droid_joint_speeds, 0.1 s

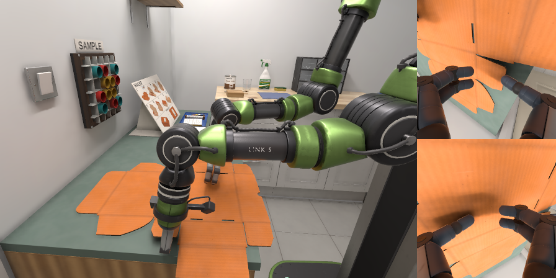R joints -20 10 81 -19 -86 -68, 538 -45 834, 17 40 -90, -7 92 40, 38, tips 0 -28 128, 12 28 130, -12 28 130. L joints -1 22 67 -11 -81 -87, 627 162 855, 12 -50 -86, 7 87 -49, 42, tips 0 32 131, 12 -27 130, -12 -27 130. Torso joints 720. Base. Camera 547 569 1240, -1 -93 -38, -100 -1 3

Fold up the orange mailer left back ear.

[0.00, 0.00, 0.00, 0.00, 0.00, 0.00, 0.54, 0.000, 0.000, 0.000, 0.000, 0.000, 0.000, 0.000, 0.000, 0.000, -0.06, -0.01, 0.18, 0.00, -0.18, 0.03, 0.78, 0.000, 0.000, 0.000, 0.000, 0.000, 0.000, 0.000, 0.000, 0.000, 0.000, 0.000, 0.000, 0.00]
